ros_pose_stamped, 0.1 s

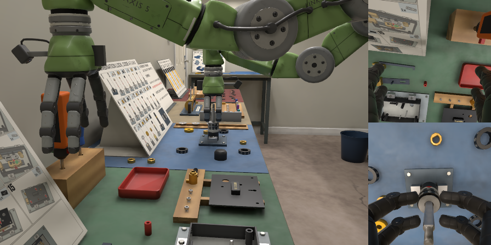R 429 -143 71, -1 -1 -100, -47 88 0, 26, tips 19 -21 131, 18 21 131, -18 21 131, -18 -21 131. L 345 435 178, 0 0 -100, 54 -84 0, 126, tips 18 74 147, 18 -74 147, -18 -74 147, -18 74 147. Base. Camera -80 744 306, 56 -80 -23, -82 -58 -1
right_pose: {position: {x: 0.4288, y: -0.1433, z: 0.0713}, orientation: {x: 0.243, y: -0.970, z: 0.002, w: 0.006}}
right_gripper: {position: 0.0256}
right_thumb: {thumb_x: 0.0186, thumb_y: -0.0209, thumb_z: 0.1305}
right_index: {index_x: 0.0184, index_y: 0.0207, index_z: 0.1306}
right_middle: {middle_x: -0.0184, middle_y: 0.0206, middle_z: 0.1305}
right_ring: {ring_x: -0.0184, ring_y: -0.0206, ring_z: 0.1307}
left_pose: {position: {x: 0.3446, y: 0.4355, z: 0.1776}, orientation: {x: -0.959, y: -0.283, z: 0.001, w: 0.000}}
left_gripper: {position: 0.1261}
left_thumb: {thumb_x: 0.0184, thumb_y: 0.0740, thumb_z: 0.1466}
left_index: {index_x: 0.0184, index_y: -0.0741, index_z: 0.1465}
left_middle: {middle_x: -0.0184, middle_y: -0.0741, middle_z: 0.1465}
left_ring: {ring_x: -0.0184, ring_y: 0.0741, ring_z: 0.1465}
base: {forward: 0.0000, left: 0.0000, turn_left: 0.000}

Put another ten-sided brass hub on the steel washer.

right_pose: {position: {x: 0.4289, y: -0.1432, z: 0.1008}, orientation: {x: 0.243, y: -0.970, z: 0.001, w: 0.006}}
right_gripper: {position: 0.0287}
right_thumb: {thumb_x: 0.0186, thumb_y: -0.0224, thumb_z: 0.1305}
right_index: {index_x: 0.0184, index_y: 0.0224, index_z: 0.1307}
right_middle: {middle_x: -0.0184, middle_y: 0.0222, middle_z: 0.1305}
right_ring: {ring_x: -0.0184, ring_y: -0.0215, ring_z: 0.1304}
left_pose: {position: {x: 0.3443, y: 0.4354, z: 0.1777}, orientation: {x: -0.959, y: -0.283, z: 0.001, w: 0.000}}
base: {forward: -0.0001, left: -0.0001, turn_left: 0.000}
